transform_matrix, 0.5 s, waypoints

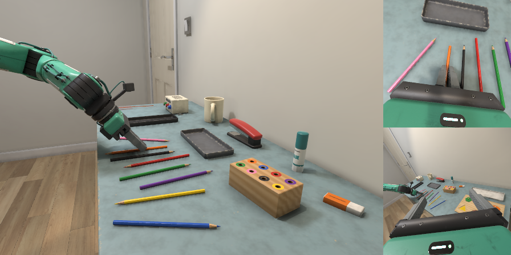R 507 -474 1104, 73 65 -22, 65 -76 -7, 110. L 645 151 796, 63 -3 -78, -5 -100 0, 7. Camera 552 -484 1050, 34 89 -30, 93 -36 0
right matrix: 0.210 0.652 0.729 0.507 0.090 -0.755 0.649 -0.474 0.974 -0.070 -0.217 1.104; gripper: 0.110
left matrix: 0.774 -0.050 0.631 0.645 -0.039 -0.999 -0.030 0.151 0.632 -0.001 -0.775 0.796; gripper: 0.007

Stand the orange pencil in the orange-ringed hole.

right matrix: 0.210 0.652 0.729 0.507 0.091 -0.755 0.649 -0.473 0.973 -0.070 -0.218 1.104
left matrix: 0.774 -0.024 0.633 0.649 0.000 -0.999 -0.037 0.146 0.633 0.029 -0.774 0.824; gripper: 0.000
